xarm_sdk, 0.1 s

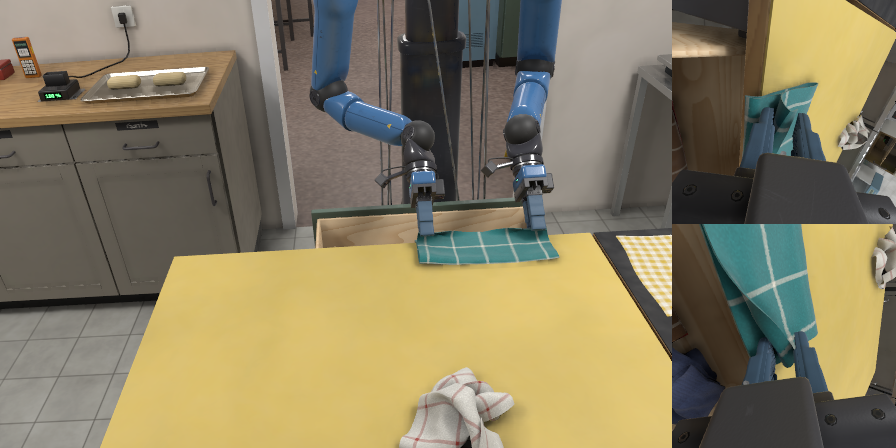R 423 -76 826, 77 0 -63, 63 0 77, 22. L 426 154 826, 77 0 -64, 64 0 77, 22. Base. Camera 1492 -210 1547, -84 -4 -54, -1 100 -7
right.set_servo_cartesian([423.3, -76.1, 826.3, 129.3, 0.0, 89.8])
right.set_gripper_position(200)
left.set_servo_cartesian([425.8, 154.3, 826.4, 129.5, -0.2, 89.9])
left.set_gripper_position(199)
base.move(0.0, 0.0, 0.0)

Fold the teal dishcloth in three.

right.set_servo_cartesian([423.3, -76.2, 832.0, 128.8, -0.1, 90.3])
right.set_gripper_position(261)
left.set_servo_cartesian([424.8, 154.3, 830.1, 129.3, -0.1, 89.9])
left.set_gripper_position(259)
